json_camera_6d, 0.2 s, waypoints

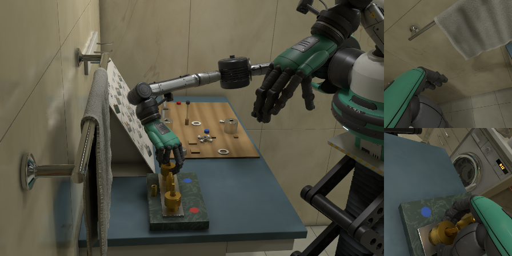R -69 110 1240, -5 92 40, 76 30 -58, 34, tips 15 23 124, 24 71 125, 6 72 125, -10 42 56, -22 42 51. L 168 -36 783, -5 92 39, 89 -14 43, 96, tips 15 12 123, 21 -106 124, 4 -106 125, -13 -107 122, -28 -104 102. Base. Camera 669, 5 -92 -39
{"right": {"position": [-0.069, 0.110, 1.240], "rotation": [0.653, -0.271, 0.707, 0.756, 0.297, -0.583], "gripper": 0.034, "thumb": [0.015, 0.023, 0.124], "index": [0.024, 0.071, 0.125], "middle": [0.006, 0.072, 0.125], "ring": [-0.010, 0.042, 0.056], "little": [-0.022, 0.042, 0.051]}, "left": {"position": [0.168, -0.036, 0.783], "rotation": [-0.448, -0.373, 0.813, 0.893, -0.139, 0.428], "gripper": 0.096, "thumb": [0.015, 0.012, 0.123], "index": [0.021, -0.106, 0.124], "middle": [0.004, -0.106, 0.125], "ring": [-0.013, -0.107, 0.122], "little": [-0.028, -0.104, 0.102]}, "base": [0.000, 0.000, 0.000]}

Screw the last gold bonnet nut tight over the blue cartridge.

{"right": {"position": [-0.068, 0.110, 1.240], "rotation": [0.937, -0.094, 0.338, 0.346, 0.399, -0.849], "gripper": 0.019, "thumb": [0.015, 0.038, 0.121], "index": [0.023, 0.063, 0.123], "middle": [0.006, 0.062, 0.122], "ring": [-0.010, 0.043, 0.056], "little": [-0.021, 0.042, 0.050]}, "left": {"position": [0.169, -0.036, 0.783], "rotation": [-0.448, -0.374, 0.812, 0.892, -0.136, 0.430], "gripper": 0.096, "thumb": [0.015, 0.012, 0.123], "index": [0.021, -0.106, 0.124], "middle": [0.004, -0.106, 0.125], "ring": [-0.013, -0.107, 0.122], "little": [-0.028, -0.104, 0.102]}, "base": [0.000, 0.000, 0.000]}
